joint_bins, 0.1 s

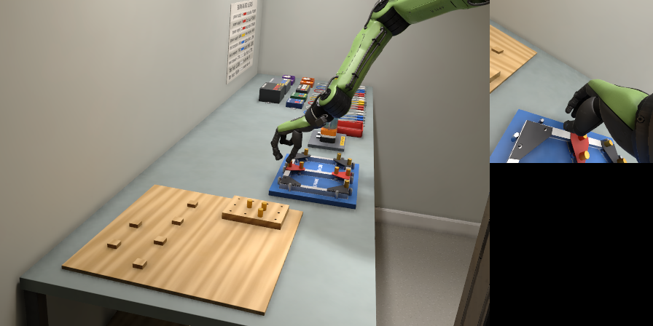R joints -51 64 89 -46 123, 190 -624 87, 2 -10 -99, 28 -95 11, 15, tips 15 32 124, 23 62 125, 6 62 126, -10 40 66. Torso joints 923. Base. Camera 1280 227 592, -69 -63 -36, -70 72 7

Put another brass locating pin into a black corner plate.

144 119 129 119 113 39 128 128 128 128 128 128 128 128 128 128 128 128 128 128 128 128
